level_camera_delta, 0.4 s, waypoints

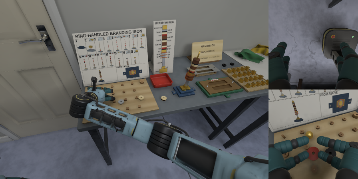R -162 463 450, 12 53 84, 99 0 -14, 13, tips 19 -15 109, 19 14 109, -19 17 111, -19 -17 111. L -401 514 37, 0 100 0, 98 0 21, 112, tips 19 66 131, 19 -66 131, -19 -66 131, -19 66 131. Base. Head -12 45. Camera 1302, 0 71 71, 100 0 0

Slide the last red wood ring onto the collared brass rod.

R533432506499494500501t500500500i500500501m500492495r500508495 L500500500500500500500 B500500500
